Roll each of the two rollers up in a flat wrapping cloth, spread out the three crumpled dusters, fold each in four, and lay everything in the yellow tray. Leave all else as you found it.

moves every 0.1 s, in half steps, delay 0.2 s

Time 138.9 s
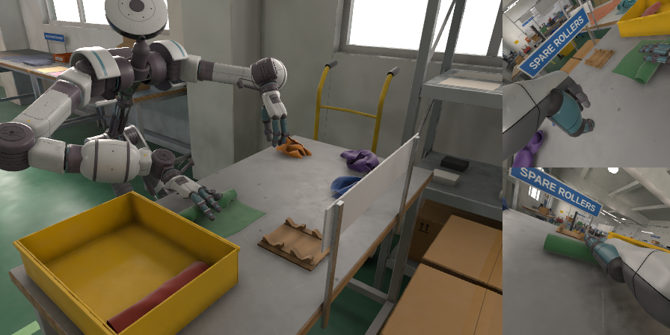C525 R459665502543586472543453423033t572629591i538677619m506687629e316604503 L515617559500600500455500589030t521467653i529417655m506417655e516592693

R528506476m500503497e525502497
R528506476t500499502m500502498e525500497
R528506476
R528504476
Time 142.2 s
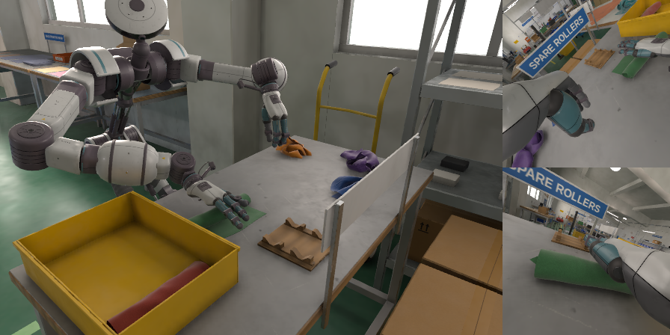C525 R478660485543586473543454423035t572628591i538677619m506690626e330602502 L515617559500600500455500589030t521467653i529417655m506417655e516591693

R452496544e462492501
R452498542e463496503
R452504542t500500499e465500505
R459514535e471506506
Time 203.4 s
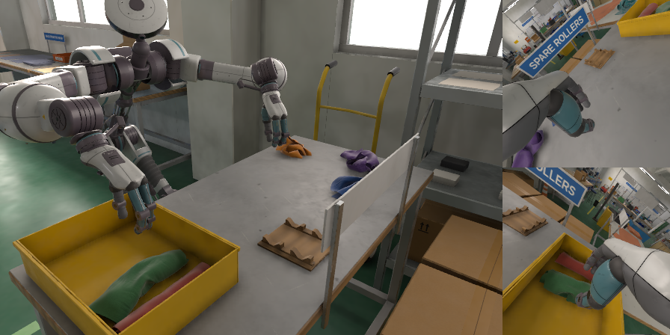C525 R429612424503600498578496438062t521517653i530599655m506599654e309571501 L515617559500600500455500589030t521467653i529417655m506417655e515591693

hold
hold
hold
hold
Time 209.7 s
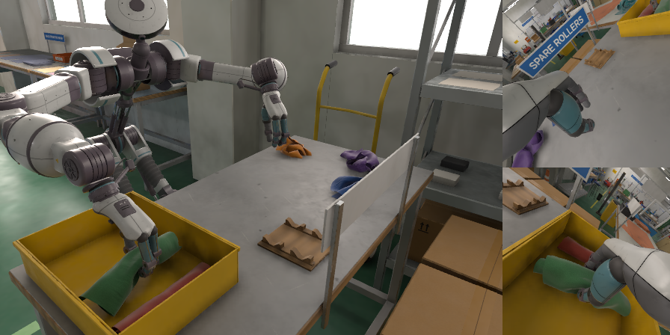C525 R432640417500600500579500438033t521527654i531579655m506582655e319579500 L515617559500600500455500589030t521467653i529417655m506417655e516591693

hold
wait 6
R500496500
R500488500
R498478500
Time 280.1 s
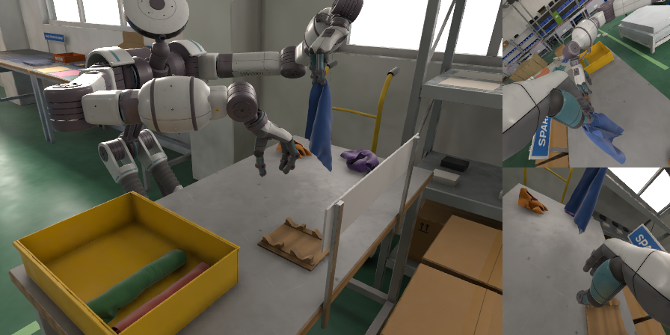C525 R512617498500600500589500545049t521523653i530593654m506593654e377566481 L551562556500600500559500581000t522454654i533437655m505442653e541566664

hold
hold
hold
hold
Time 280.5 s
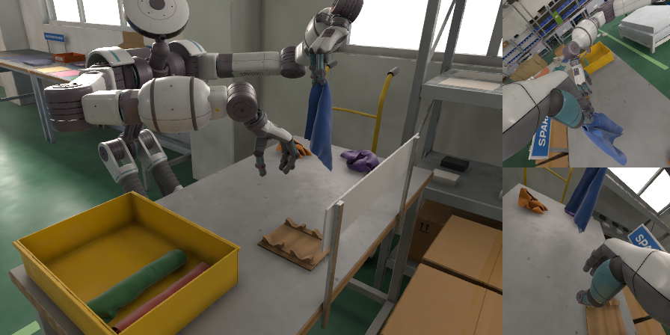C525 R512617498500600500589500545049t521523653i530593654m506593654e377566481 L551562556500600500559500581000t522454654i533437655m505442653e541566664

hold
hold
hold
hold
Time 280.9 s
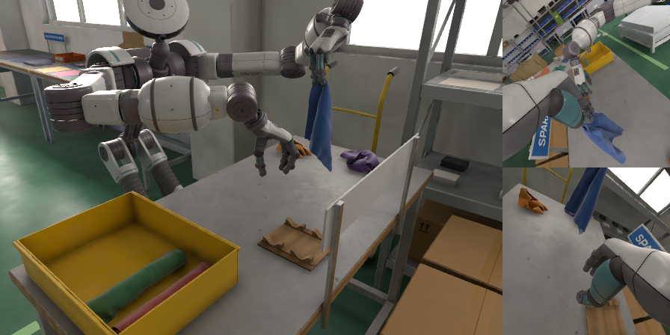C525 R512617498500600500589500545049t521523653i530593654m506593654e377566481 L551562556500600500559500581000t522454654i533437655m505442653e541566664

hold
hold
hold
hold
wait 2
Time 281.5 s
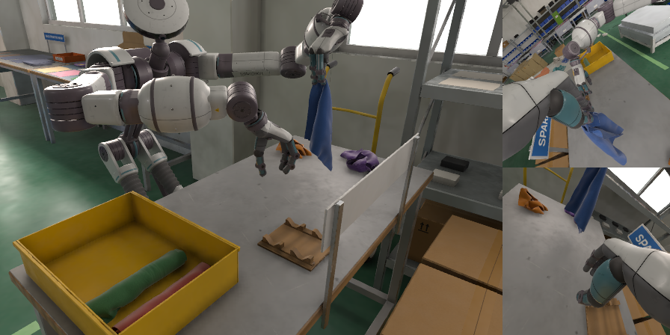C525 R512617498500600500589500545049t521523653i530593654m506593654e377566481 L551562556500600500559500581000t522454654i533437655m505442653e541566664

hold
hold
hold
R500498502504504501500t500502500m500499500 L502500500500498500500
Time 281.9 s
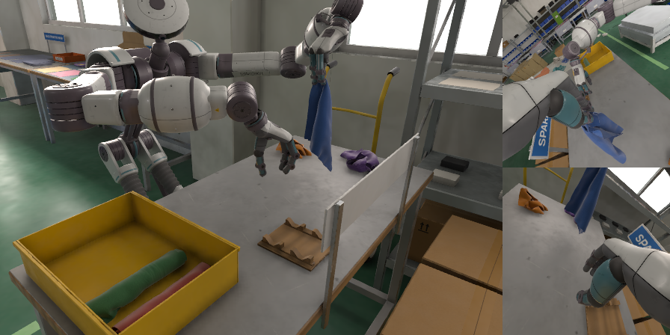C525 R512617498500600500589500545049t521523653i530593654m506593654e377566481 L551562556500600500559500581000t522454654i533437655m505442653e541566664

R499494506506508501500t500505500i500496500m500496500 L502500498500494500500
R501492508510514501500t500504500 L502500498500488500500
R501490510512518502500t500501500i500501500m499500500 L503500496500486500500
R500488512514522500500t500506499i500498500m500499500 L505500497500484500500
R500486514514524500500t500501500i500499500 L505500497500484500500
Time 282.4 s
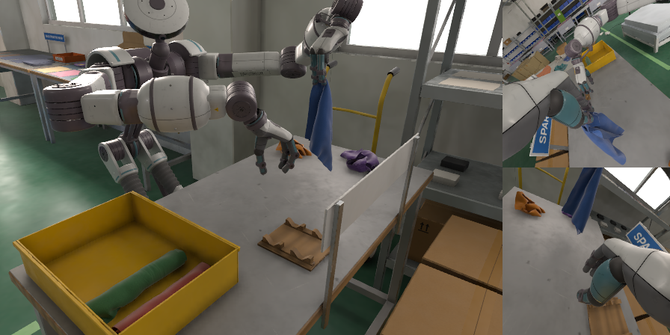C525 R512616499500600504592499540043t521527653i530590654m506590654e377566481 L552562556500600500555500583000t522454654i533437655m505442653e541566665

R498488514514524500500t500502500m500499500 L505498497500482500500
R500488516516522500500t501507499i500495500m500497500 L505498497500482498500e502490516
R498488514516522502500t500498500i500499500m500499500e484490500 L506500497500482498500
R498488514516524502500e484484500 L505500497498482500500e502498512
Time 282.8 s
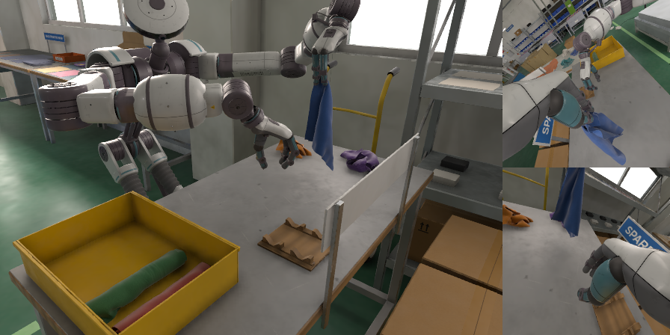C525 R512614502500599513597496526039t521529653i530589654m506589654e374566480 L552562555500600500547500588000t522454654i533437655m505442653e541566667

R500486514514524500500e482486500 L505498497498482500500
R498496516516524500500 L505508497500482500500
R502482514514524500500 L505494495500482500500
R498494514516524502500 L505506495500482500500
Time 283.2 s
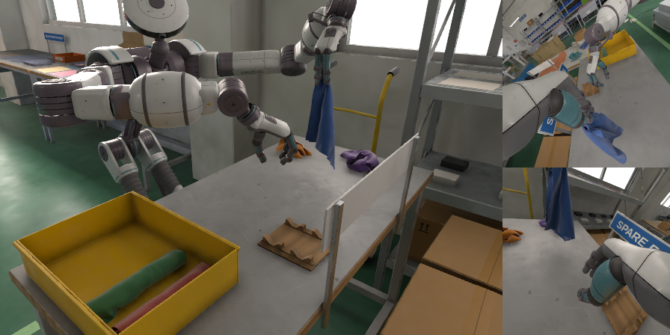C525 R511612506502597525600496507039t521528653i530588654m506588654e371564480 L554563554500600500533500594000t522454654i533437655m505442653e541565670

R500488514516522500500 L507500495500482500500
R498488514514522500500 L506500497500482500500
R498488514514524500500 L505500497500482500500
R498488516514524500500 L505500497498482500500
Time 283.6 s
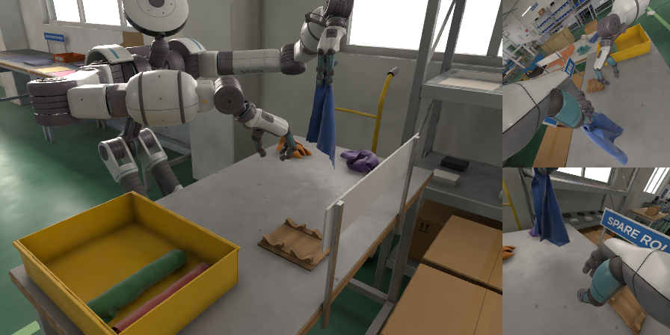C525 R512609509506594534600496491040t521528653i530588654m506588654e368563480 L555562553500600500522500598000t522454654i533437655m505442653e541563672

R500488516516524498500e484486500 L505498497498482500500
R502492516515524496500 L505500497500482500500
R503494519513522494500 L505500495500484500500
R507496519513522492500 L505498495500484498500
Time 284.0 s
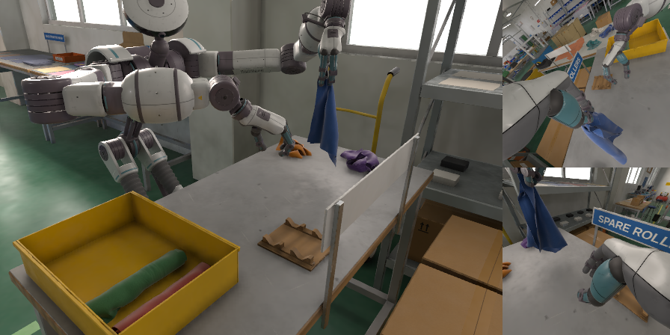C525 R512605513514589543596499472040t521528653i530588654m506588654e365561480 L556562552500600499507501600000t522454654i533437655m505442653e541563674

R509500519514522490500 L505500497500482498500
R509502519512522489500 L505500497500482500500
R507500521512524489500 L505500497500482500500
R507500521512524487500 L505500497500482500500
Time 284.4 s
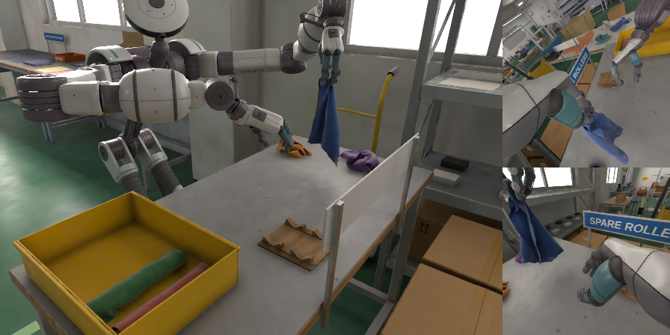C525 R513604516524584548591497458040t521528653i530588654m506588654e362560480 L557562552500600500497500600000t522454654i533437655m505442653e541563674

R509500521514522488500e492510501 L506500497500482498500e501488506
R509502521514522488500 L505500495500482500500
R509500521512522489500 L505500495500482500500
R509498521512522489500 L505496495498482500500
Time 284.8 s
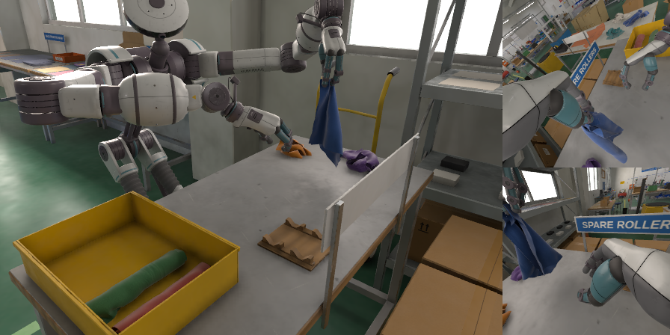C525 R516604521541576550581495442040t521528653i530588654m506588654e360562479 L558562551500600500482500598000t522454654i533437655m505442653e541561675

R509500523512522487500 L505500497500482498500
R509502523514524488500 L505502497500482500500
R511500524514524488500 L505500497500482500500
R511502522512522489500 L506500497500484500500
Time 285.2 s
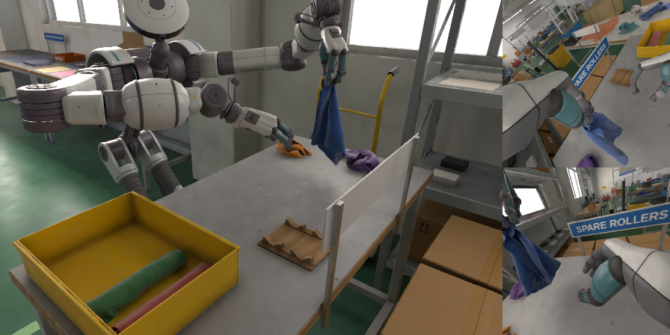C525 R518604526554568549571495429040t521528653i530588654m506588654e361568479 L559562550500600500469500595000t522454654i533437655m505442653e541560675

R511502522512522489500e520534501 L506500497500484498500
R509502523512522489500e522532501 L505500495500482498500
R507498521512520489500e524532503 L503498496500484500500
R506500517509518491500e522530503 L503500496500486500500
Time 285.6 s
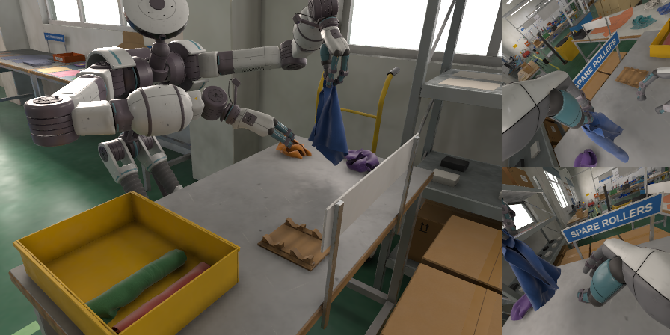C525 R520603530566560546559496420040t521528653i530588654m506588654e364576479 L560562549500600500459500591000t522454654i533437655m505442653e541559675

R506500513507512493500e516522502 L502500498500490500500
R505502511505508495500e512516502 L502502498500494500500
R503500505e508506501
hold
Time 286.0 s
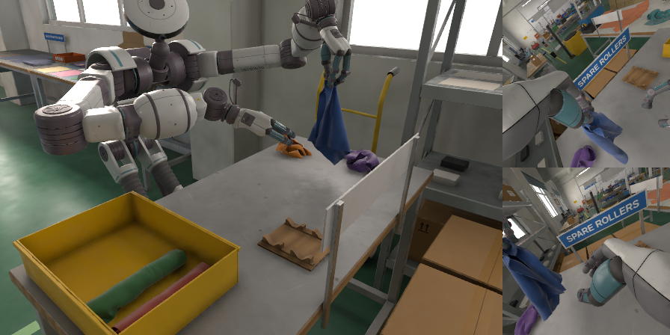C525 R522603534576551540547500412040t521528653i530588654m506588654e369582480 L561562548500600500448500586000t522454654i533437655m505442653e541558674

hold
hold
hold
hold
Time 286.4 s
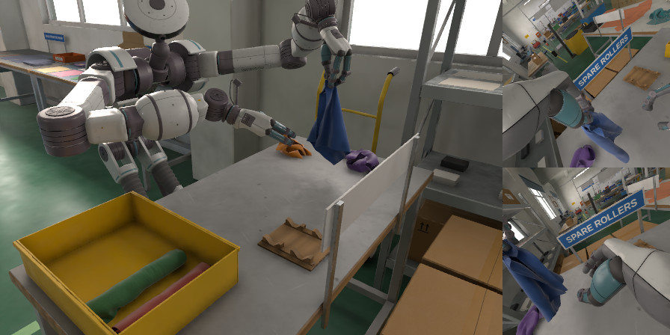C525 R523603535577550539545500411040t521528653i530588654m506588654e370582480 L561562548500600500448500585000t522454654i533437655m505442653e541558674

hold
hold
hold
hold
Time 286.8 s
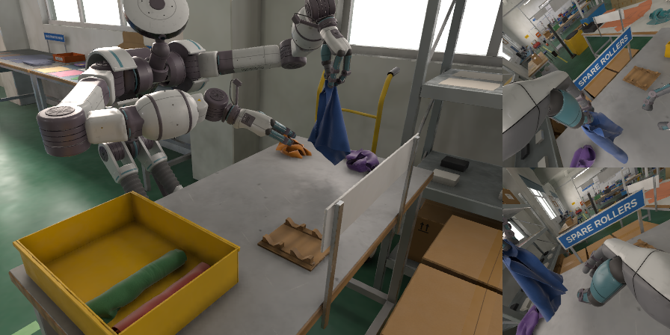C525 R523603535577550539545500411040t521528653i530588654m506588654e370582480 L561562548500600500448500585000t522454654i533437655m505442653e541558674

hold
hold
hold
hold
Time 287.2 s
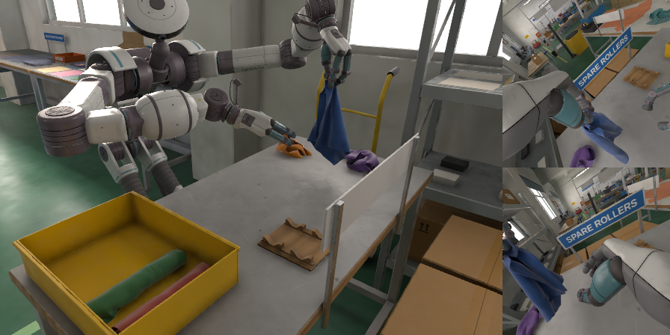C525 R523603535577550539545500411040t521528653i530588654m506588654e370582480 L561562548500600500448500585000t522454654i533437655m505442653e541558674

hold
R508498499500498500500t500503500i500497500m500497500
R516494500500496500500t500504500i500496500m500496500
R528490502500492500500t500504500i500496500m500496500
R534488503502490498500t500504500i500496500m500495500
R540486501502490498500t500504500i500496500m500496500
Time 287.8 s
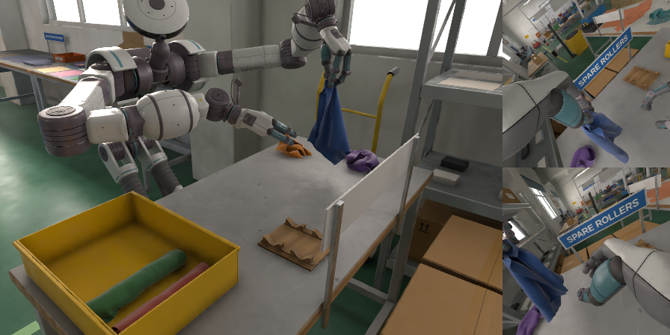C525 R524602534577550540546500411035t521530653i530586654m506586654e371582480 L561562548500600500448500585000t522454654i533437655m505442653e541558674

R540486501500488498500e528486504
R542486504500488498500t500505499i500497499e530484504
R542484502500488498500t500499500i500499500e528484504
R542484502502488498500t500501500e528484504
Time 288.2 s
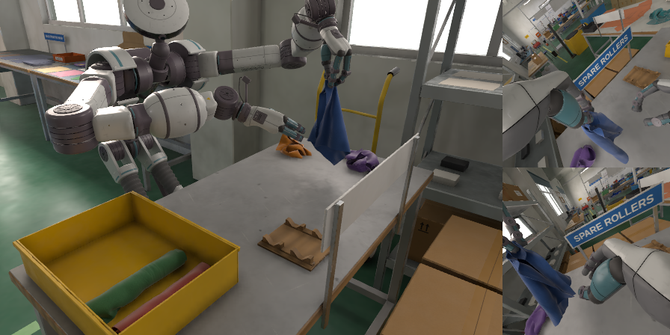C525 R531600535574549545552500415027t522534653i530581654m506581654e376580481 L561562548500600500448500585000t522454654i533437655m505442653e541558674

R542484502502488498500t500507498i500496499m500497499
R542488502500488498500t500500501i500500501m500499500
R544486504500488498500t500501500i500499500
R543492510500490498500t500496501i500502501m500501501
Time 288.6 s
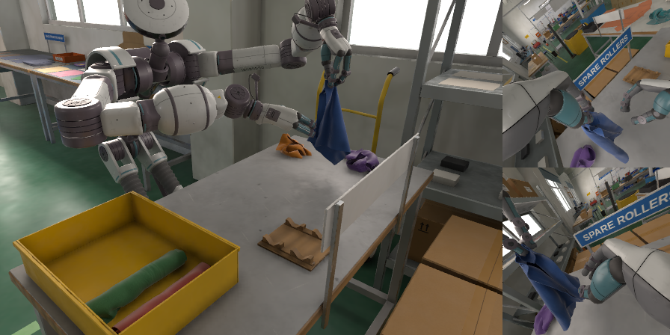C525 R541596537570548554561501421022t522537652i530579654m506580654e382577482 L561562548500600500448500585000t522454654i533437655m505442653e541558674

R540496516500494500500
R537502521500498500500e543496512
R535506525e539502511
R531508524
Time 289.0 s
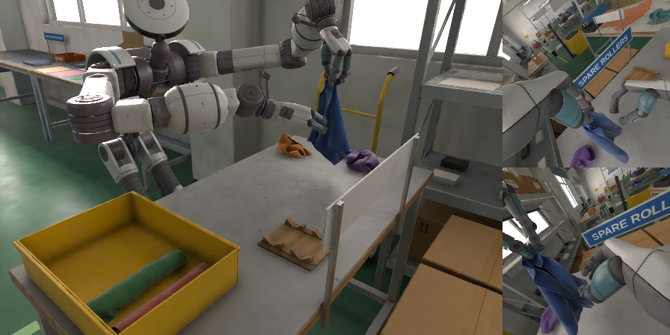C525 R549594538566547558566500425022t521537653i530579655m506580654e389575484 L561562548500600500448500585000t522454654i533437655m505442653e541557674

R526506520
R518504513
R513504510
hold
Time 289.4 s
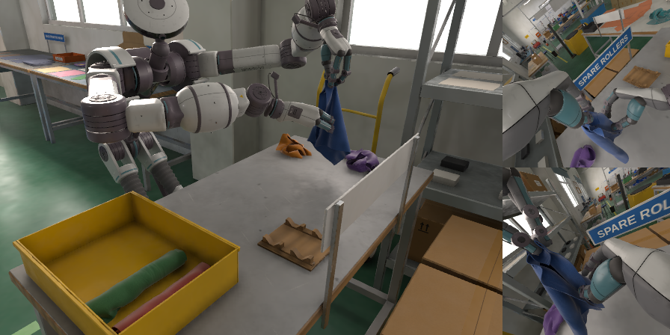C525 R556596544566547559567500425024t521536653i530580655m506580655e397576486 L561562548500600500448500585000t522454654i533437655m505442653e541557674

hold
hold
hold
hold
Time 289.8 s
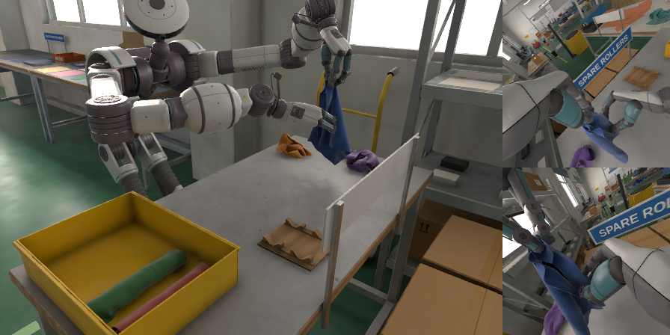C525 R558596545566547559566500425024t521536653i530580655m506580655e399576487 L561562548500600500448500585000t522454654i533437655m505442653e541557674

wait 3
R500506502
R500512502
R500520502
R500522500
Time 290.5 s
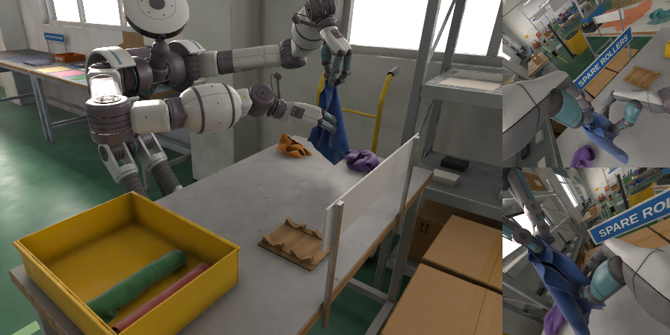C525 R558596545566547559566500425024t522536653i530580655m506580655e399577487 L561562548500600500448500585000t522454654i533437655m505442653e541557674

R500526502e498514500
R500528502e498512500
R498530502
R498532502
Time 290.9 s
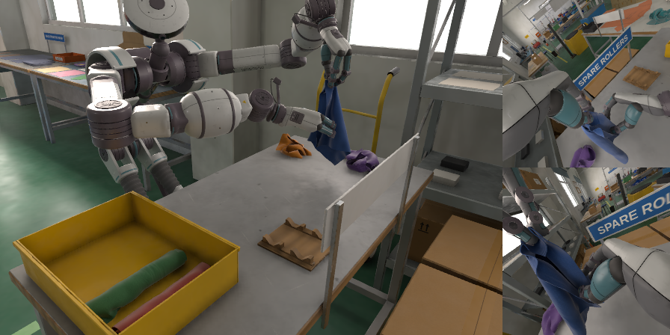C525 R558601545566547559566500425024t522536653i530580655m506580655e399580487 L561562548500600500448500585000t522454654i533437655m505442653e541557674

R500530502
R500530502
R500526502
R500522502
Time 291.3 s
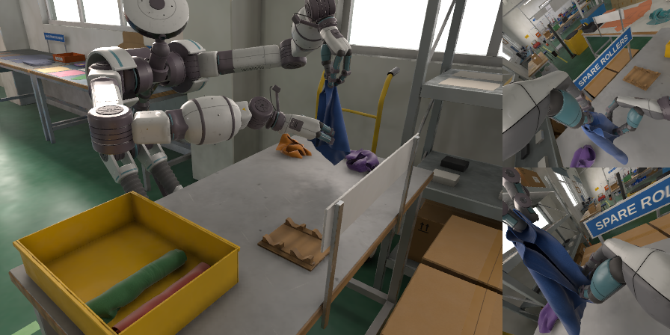C525 R557607546566547559566500425024t522536653i530580655m506580655e399584487 L561562548500600500448500585000t522454654i533437655m505442653e541558674

R500516502
R500510500
R500504500
hold
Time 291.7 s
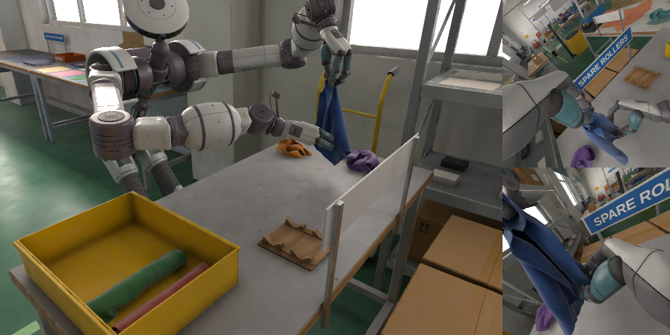C525 R557612546566547559566500425024t522536653i530580655m506580655e399588488 L561562548500600500448500585000t522454654i533437655m505442653e541558674

hold
Rt500502500i500497500m500498500
Rt500505500i500494500m500495500
Ri500494500m500495500
Rt500504500i500494500m500494500
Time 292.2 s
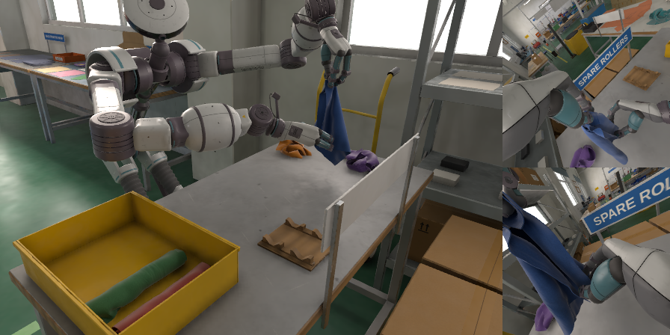C525 R557613546566547559566500425023t522536653i530579655m506580655e399589488 L561562548500600500448500585000t522454654i533437655m505442653e541558674

Rt500504500i500494499m500494499
Ri500493499m500494499
Rt500504500i500494500m500495500
Rt500504500m500496500
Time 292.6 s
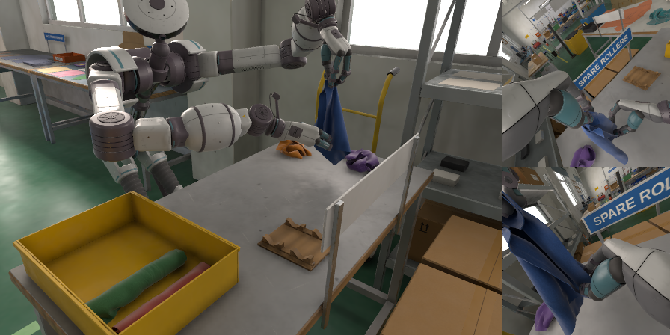C525 R557613546566547559566500425010t522542653i530571655m506572655e399589488 L561562548500600500448500585000t522454654i533437655m505442653e541558674

Rt500504500i500495500m500496500
Rt499504500i500494499m500495500
Rt499505500
Rt500502500m500495500
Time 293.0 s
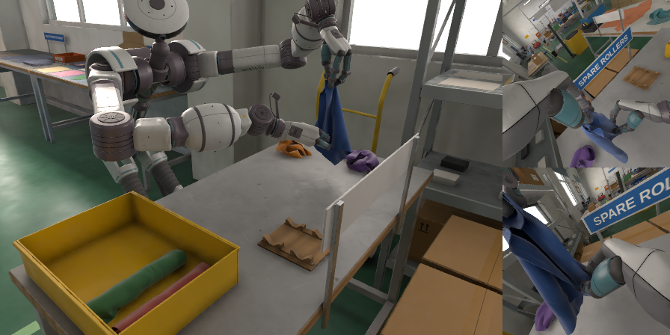C525 R557613546566547559566500425000t522546653i530565655m506566654e399589488 L561562548500600500448500585000t522454654i533437655m505442653e541558674

Rt501513496i499491497m500496498
Rt502524491i499484493m501492495
Rt503533487i498478491m501490494
R498500502
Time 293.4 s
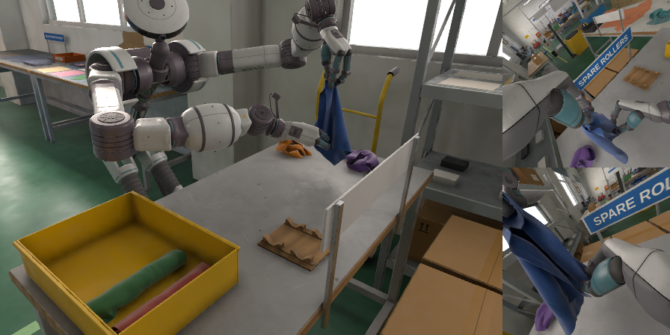C525 R557613546566547559566500425000t522545654i530564655m506564656e399589488 L561562548500600500448500585000t522454654i533437655m505442653e541558674

Re498492498
hold
hold
R500500502
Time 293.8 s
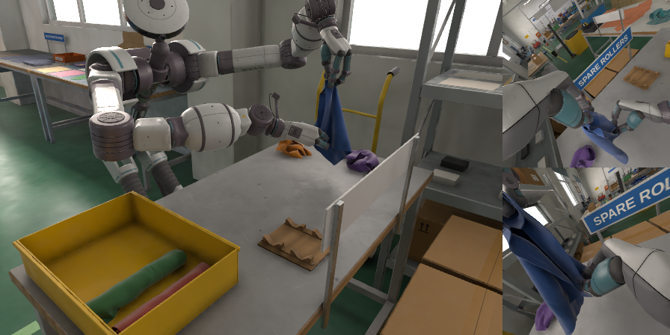C525 R557613546566547559566500425000t523547654i532562655m506560653e398588488 L561562548500600500448500585000t522454654i533437655m505442653e541558674

hold
hold
R498500500
hold
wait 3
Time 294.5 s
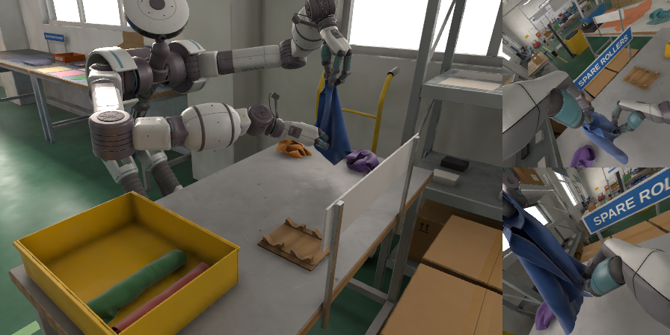C525 R557613547566547559566500425000t523547654i532562655m506560653e398588487 L561562548500600500448500585000t522454654i533437655m505442653e541558674

R495496495498498502500 L498500500500504500500
R489492488497498504500 L496502497500508500500
R484490482495498505500 L494502497500510500500
R481494477493498507500 L493502495500512500500
R478492473493496509500 L493502495500514500500
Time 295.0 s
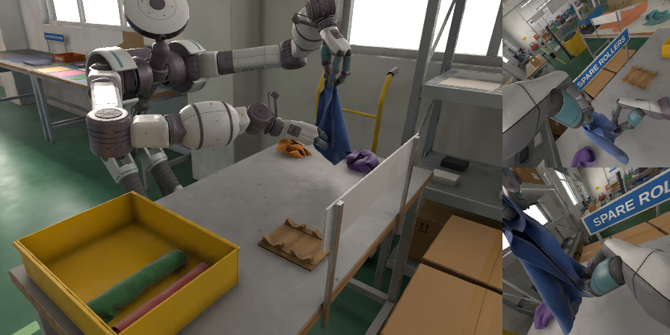C525 R556612545565548559567500426000t523547654i532562655m506559653e397586487 L561562548500600500450500587000t522454654i533437655m505442653e541558674

R476492470493496509500e479448491 L493504495500514500500e502500498
R474488468493496509500 L493504495500516500500e500500498
R472488468490496511500 L493502495500518500500e501502496
R470486466490496511500 L493504495500520500500
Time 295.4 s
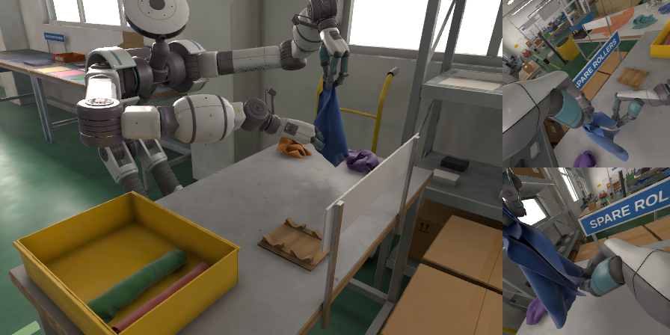C525 R551610539561555557569500427000t523547654i532562655m506559653e393578485 L559563547500600500459500591000t522454654i533437655m505442653e541559673

R470484466490496513500 L491504493500520502500
R470478466490496513500e478436499 L491502493500520502500
R469480463488494513500 L491504493500522500500
R469476463488494513500 L491504495500522500500
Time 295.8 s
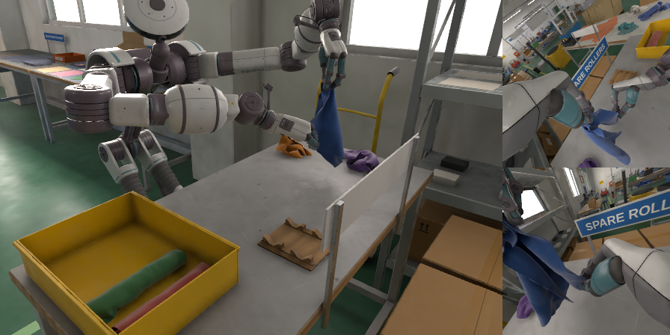C525 R544608532554564555571500429000t523547654i532562655m506560653e388568483 L558564545500600500473500596000t522454654i533437655m505442653e541560672

R468478465488494513500 L489510492500522500500
R471474464486494512500 L491506493500524500500
R471474464486494512500e479456503 L489504492500524500500
R470472466488496514500e477458503 L489504492500524500500
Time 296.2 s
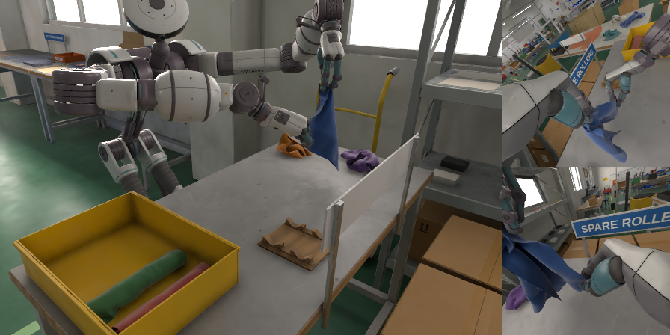C525 R538603524547572551573500432000t523547654i532562655m506560653e382557483 L556565544500600500489500599000t522454654i533437655m505442653e541562670

R468468465488496514500e477464503 L489504492502524502500
R470466466486494512500e479468503 L489504492502526502500
R472468468486494512500e485470504 L489506490500524500500
R476466470486494512500e491466507 L489506490500524500500
